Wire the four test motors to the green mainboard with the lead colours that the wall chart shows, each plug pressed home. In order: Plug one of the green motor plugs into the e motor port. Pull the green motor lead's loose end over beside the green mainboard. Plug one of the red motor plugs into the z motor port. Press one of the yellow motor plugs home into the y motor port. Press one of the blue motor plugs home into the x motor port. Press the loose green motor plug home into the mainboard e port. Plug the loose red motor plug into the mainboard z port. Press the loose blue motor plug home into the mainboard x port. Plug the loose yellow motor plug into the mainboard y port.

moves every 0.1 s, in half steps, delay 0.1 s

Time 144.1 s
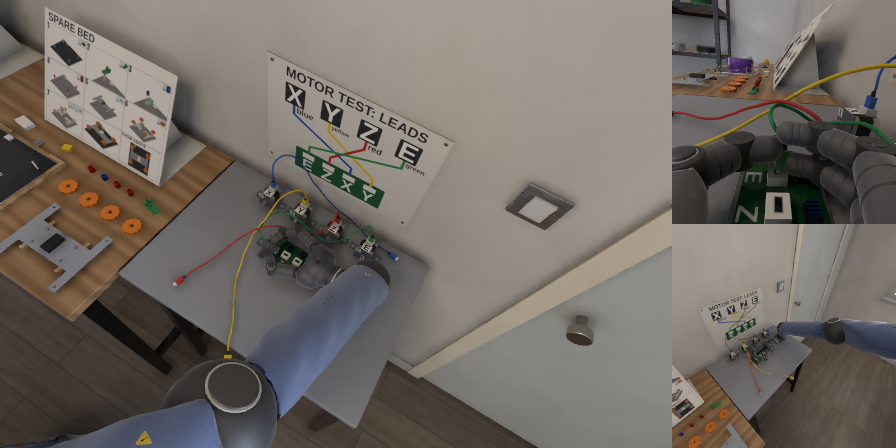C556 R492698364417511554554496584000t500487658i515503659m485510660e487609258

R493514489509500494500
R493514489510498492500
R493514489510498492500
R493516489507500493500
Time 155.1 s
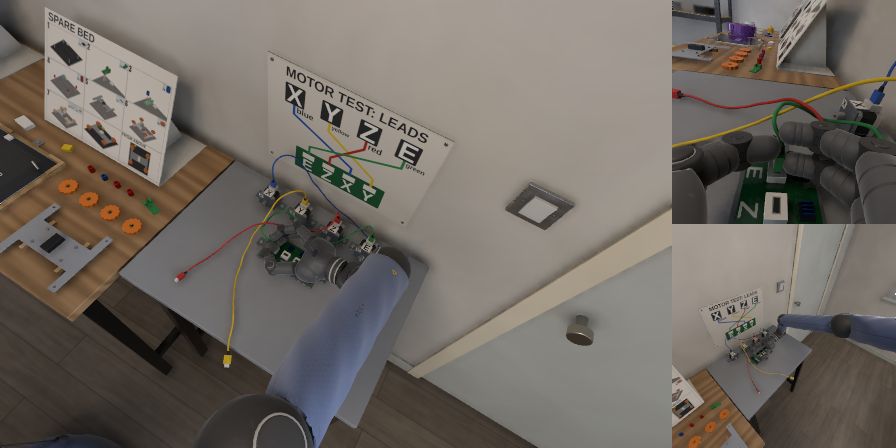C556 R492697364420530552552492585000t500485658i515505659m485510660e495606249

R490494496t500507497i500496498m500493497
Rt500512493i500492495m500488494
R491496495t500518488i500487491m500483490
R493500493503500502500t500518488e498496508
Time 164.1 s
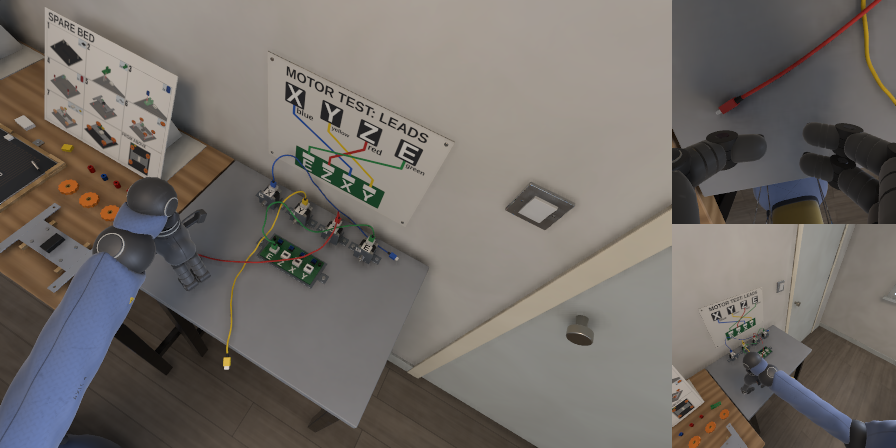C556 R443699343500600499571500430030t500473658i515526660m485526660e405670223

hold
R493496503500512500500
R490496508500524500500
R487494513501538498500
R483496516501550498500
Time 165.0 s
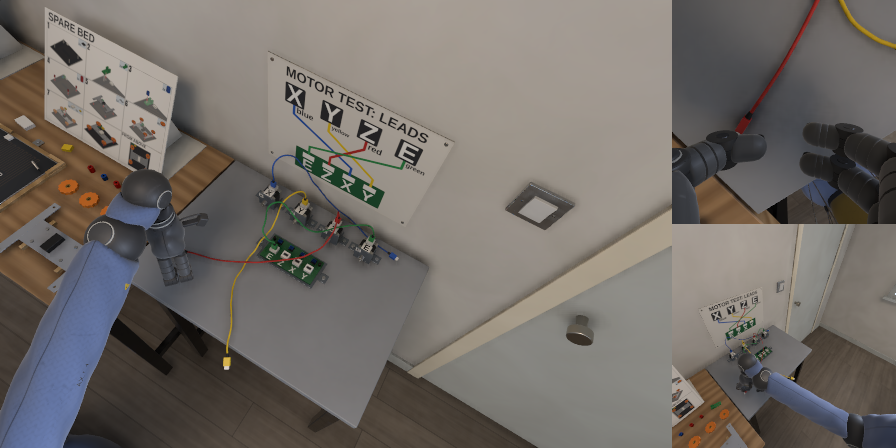C556 R439699347500600500530500405030t500473658i515526660m485526660e411669225

R484508514500554500500
R489508510501544498500
R491510506501530498500
R493512503500516500500
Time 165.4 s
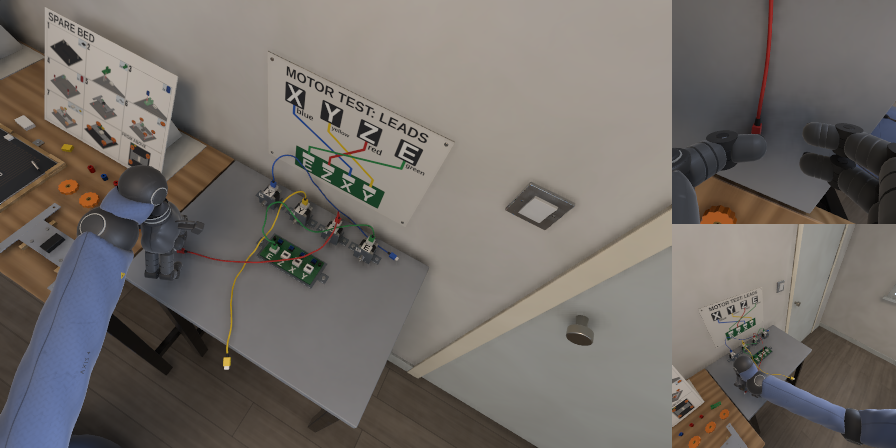C556 R436702351500600500487500401030t500473658i515526660m485526660e415668227

R496506502
R497500501
hold
hold
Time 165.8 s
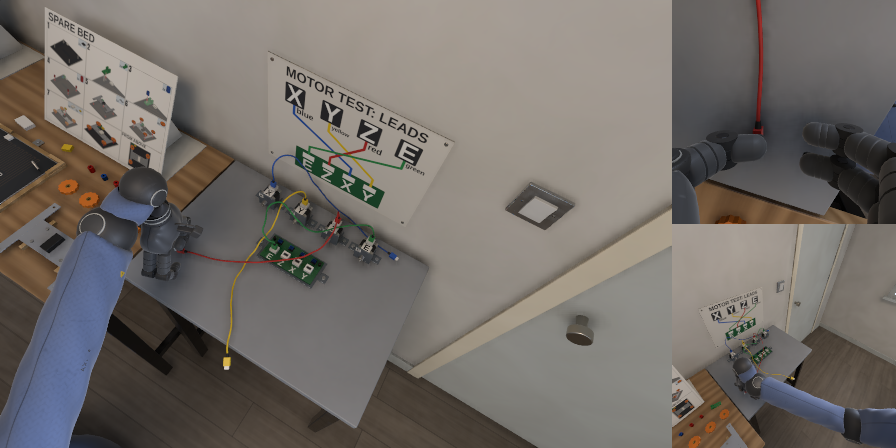C556 R436703351500600500483500401030t500473658i515526660m485526660e415668227

R498498499
R497500498
R497502498
R497502498
R498502499
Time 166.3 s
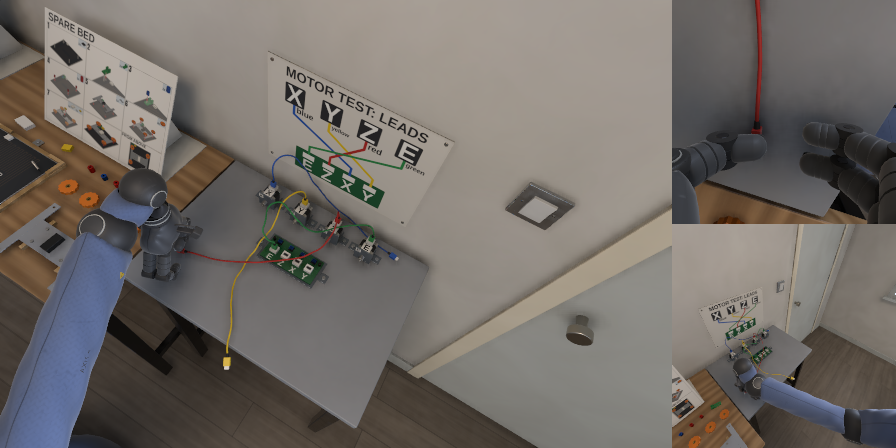C556 R436704351500600500483500401030t500473658i515526660m485526660e414668227

R498502499
R498502499
R497502498
R497502498
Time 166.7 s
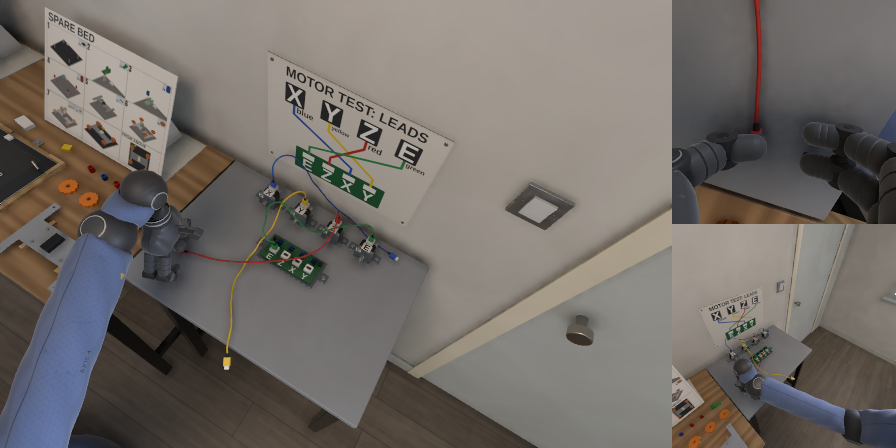C556 R436705351500600500483500401030t500473658i515526660m485526660e414668227

R498496499
R498496499t500499501
hold
hold
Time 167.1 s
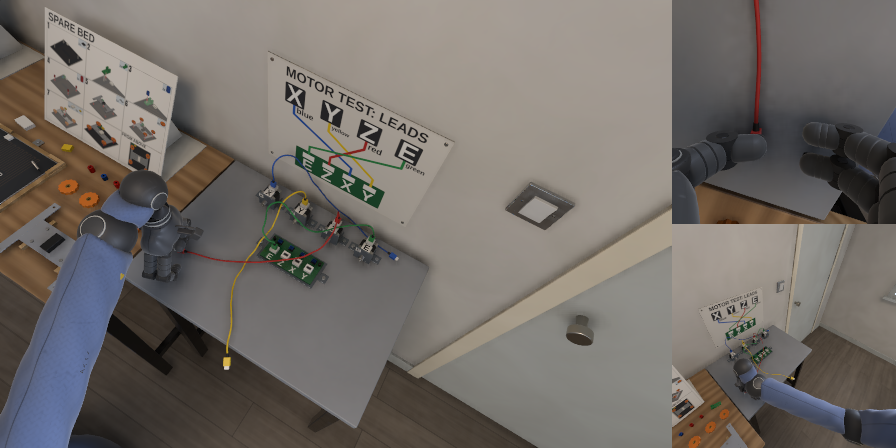C556 R436705351500600500483500401030t500473658i515526660m485526660e414668226

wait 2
R498498503
R498498508498502499500
R499498509
R499498509
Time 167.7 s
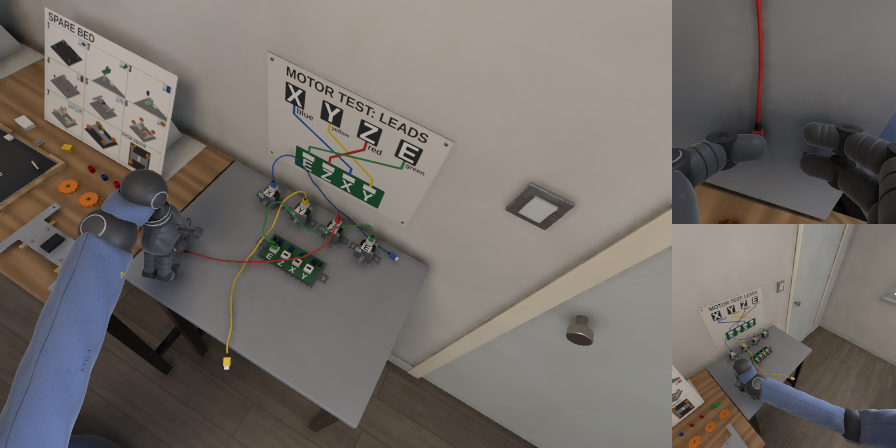C556 R436705352500600499483500402030t500473658i515526660m485526660e415667228

R499498509t500500501
R499500509
R499502509
R499502509
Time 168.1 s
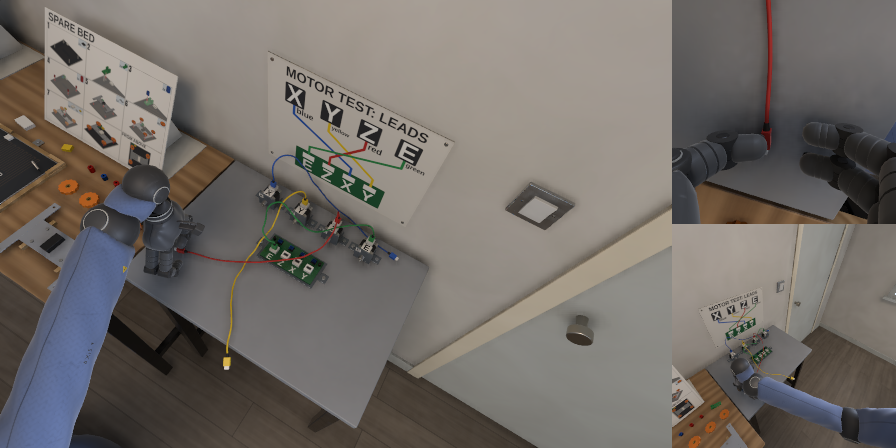C556 R436705354500600499482499402029t500474658i515526660m485526660e414667230

R500504507t500498501
R499504506
R499500506t500497502
R500498507
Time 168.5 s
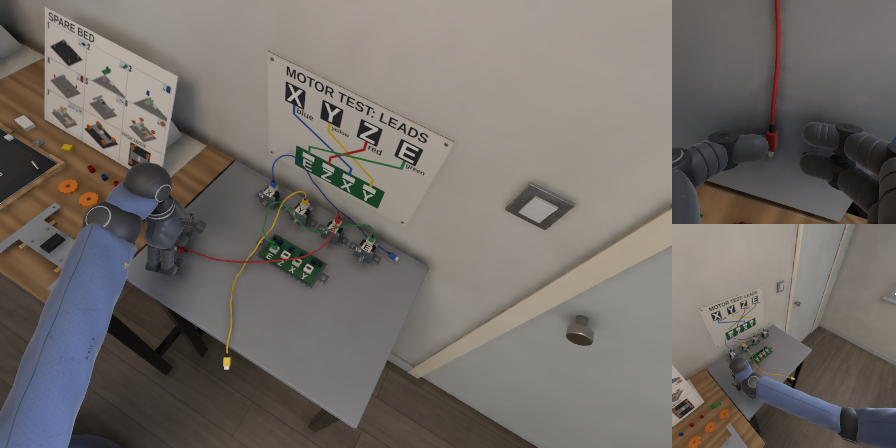C556 R436705356500600499482500402029t500474657i515526660m485526660e414666232

R505492510t500498502
R509486515
R511484516t500501499
R508488514
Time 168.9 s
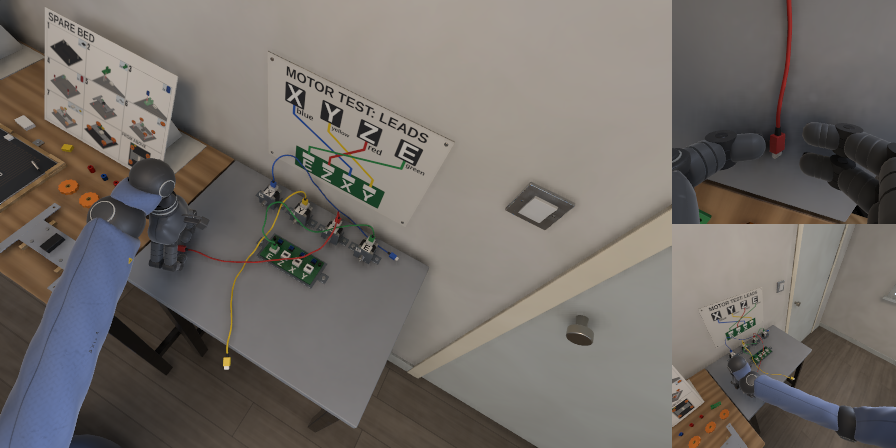C556 R438704358500600499482499402032t500472660i515526660m485526660e415665235

R505492508
hold
hold
hold
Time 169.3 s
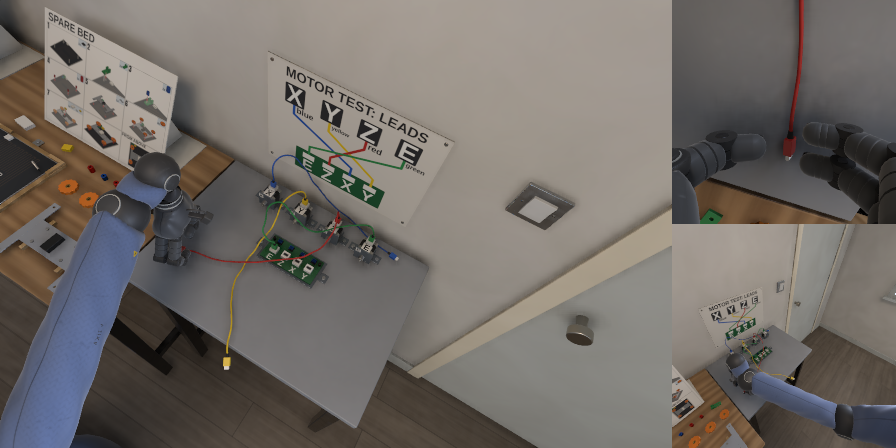C556 R440703360500600499482499402031t500473659i515526660m485526660e416664236

hold
hold
hold
hold
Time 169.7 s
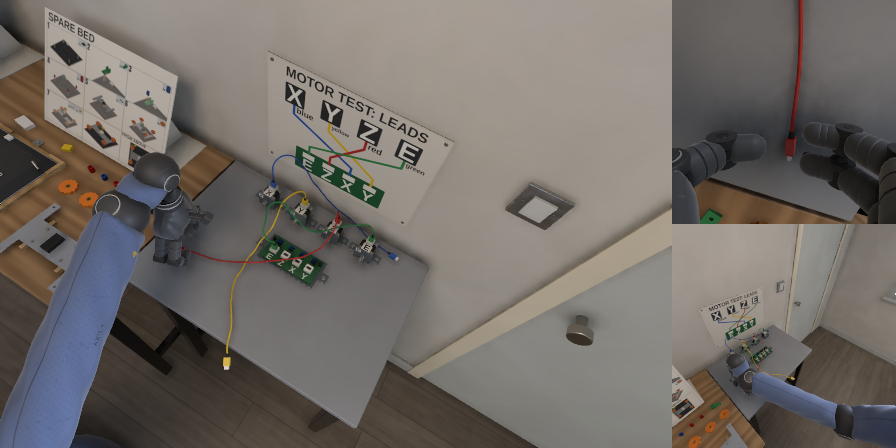C556 R440703360500600499482499402031t500473659i515526660m485526660e416664236

hold
hold
hold
hold
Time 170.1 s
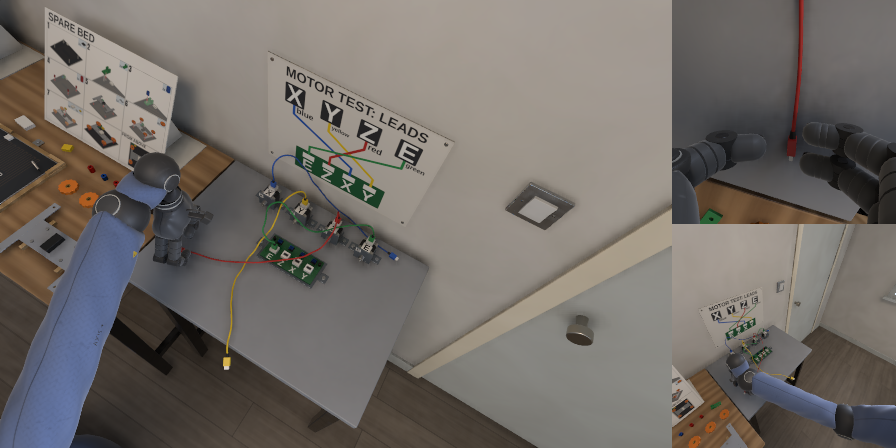C556 R440703360500600499482499402031t500473659i515526660m485526660e416664236

hold
hold
hold
hold
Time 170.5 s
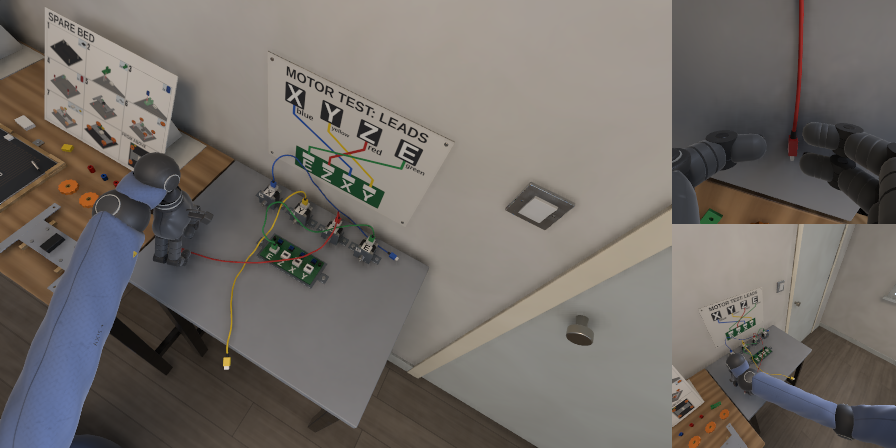C556 R440703360500600499482499402031t500473659i515526660m485526660e416664236

R499498497503486499500t500501500
R501498494503474499500t500505498i500497499m500496499
R504498490502468501500t500503500i500497500m500497500
R504500490500470500500t500504499i500496499m500496499
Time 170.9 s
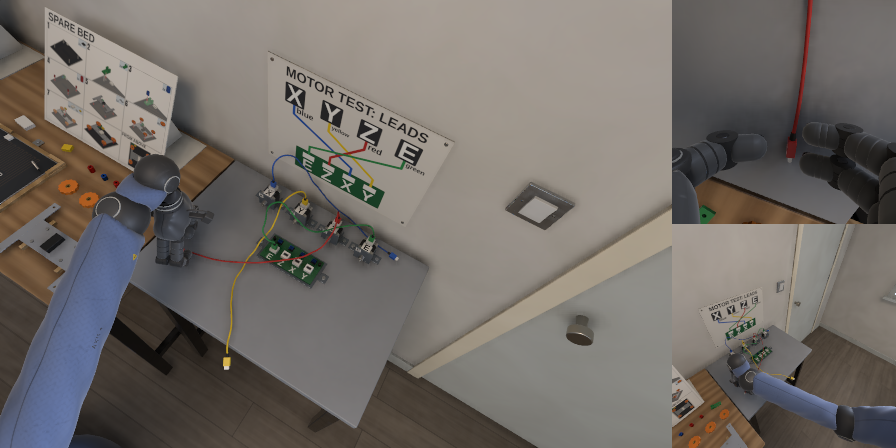C556 R440703359500600500494500400026t500475658i515524659m485524660e414665234

R500516493500480500500t500510496i500491497m500492497
R499528497t500500499i500499500m500499500
R498526499t500503499i500496499m500496499
R498512499t500495503i500503502m500503502
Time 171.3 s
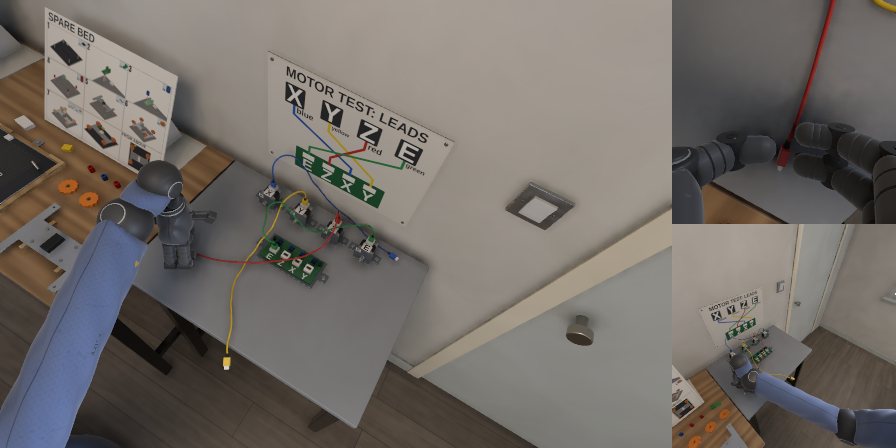C556 R441708358500600500506500400017t500480656i515519658m485519659e412666234

Ri500503502
Rt500497502i500504502
Rm500502501
Rt500499501i500502501
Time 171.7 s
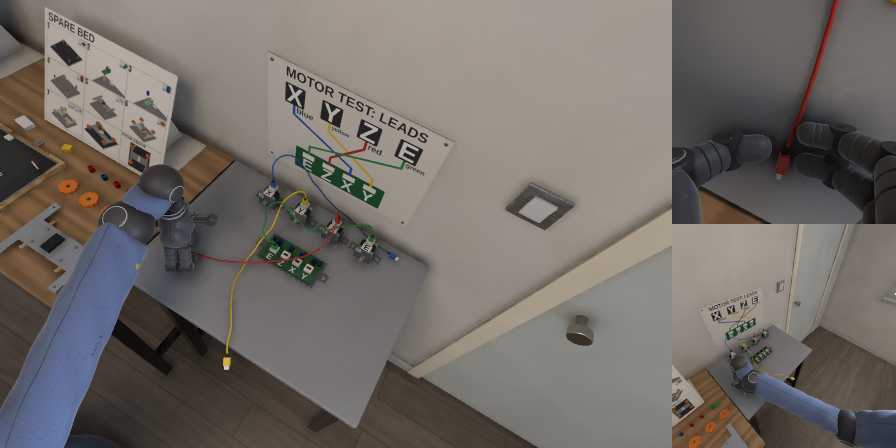C556 R441709358500600501506501400021t500477658i515521660m485521660e411666233

hold
Rm500501501
hold
hold
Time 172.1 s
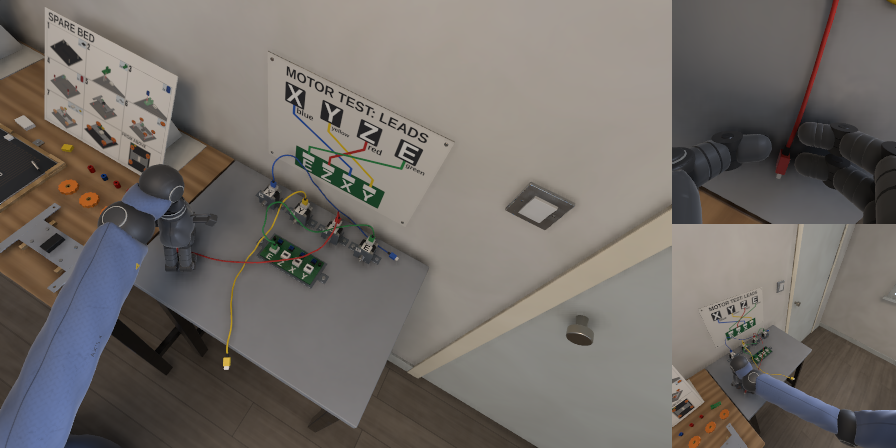C556 R441708358500600501506501400022t500477658i515521660m485521660e412666233

R495500501t500499501m500502501
R492500502
R493498500i500501502
Rt500503500i500498501m500497500
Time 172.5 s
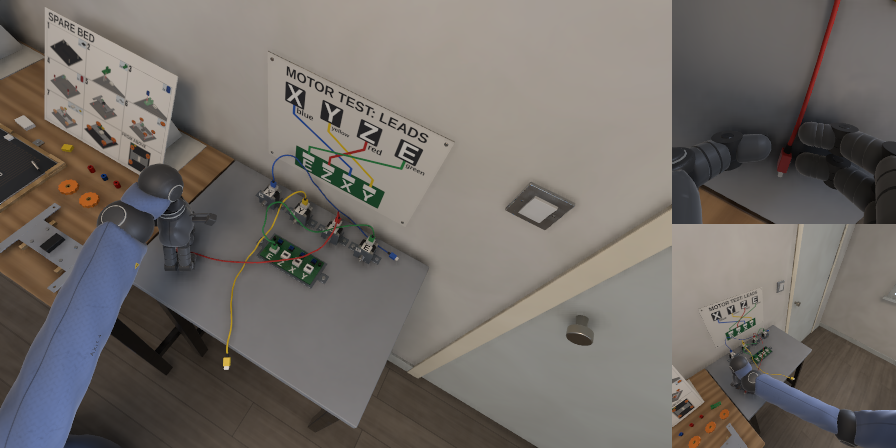C556 R440708358500600501506501400023t500477659i515522660m485522660e411666233

Rt500505500i500495500m500495500
Ri500494500m500494500
Rt500504500i500495500m500495500
Rt500503500i500495500m500495500
